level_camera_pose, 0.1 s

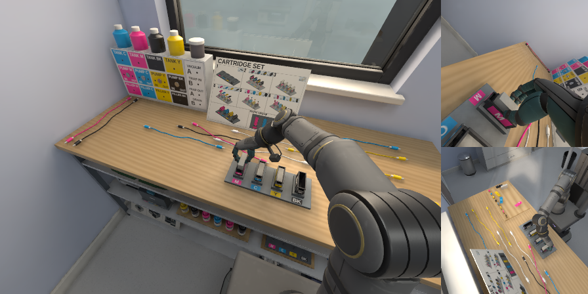R 81 480 401, 0 100 1, -93 -1 36, 13, tips 13 27 104, 20 53 105, 6 53 105. Base. Camera 552, 0 72 70, 100 0 0
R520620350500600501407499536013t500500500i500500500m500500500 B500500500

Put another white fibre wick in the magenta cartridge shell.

R520620350500600502407499536000t502518494i499493498m499491496
